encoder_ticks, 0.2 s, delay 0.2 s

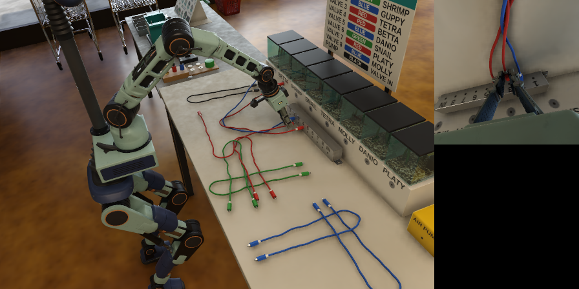R joints 29 40 26 97 -27 26 10, 651 -92 39, 39 0 -92, -1 100 0, 13. Torso joints 272. Base. Camera 72 -1158 929, 19 75 -63, 94 -33 -10
2379,2499,2344,3148,1737,2346,2166,13,272,0,0,2048

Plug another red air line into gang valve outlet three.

2379,2515,2345,3126,1738,2348,2160,0,272,0,0,2048
